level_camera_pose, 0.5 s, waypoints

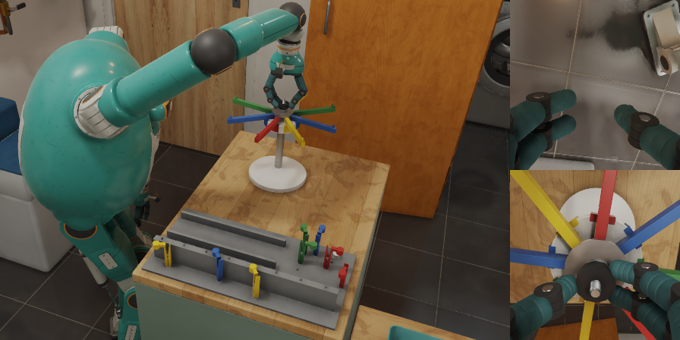R 111 683 1278, 1 100 0, -96 1 29, 22, tips 0 -22 145, 12 19 146, -12 17 146. L -398 1456 1661, -6 100 -8, -17 -8 -98, 30, tips 0 24 146, 12 -23 147, -12 -23 147. Base. Camera 1829, 3 58 81, 100 -5 0
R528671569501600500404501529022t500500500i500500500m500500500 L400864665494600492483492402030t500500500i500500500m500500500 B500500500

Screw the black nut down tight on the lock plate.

R528671569500600501412500547007t500512495i500489496m500492497 B500501500
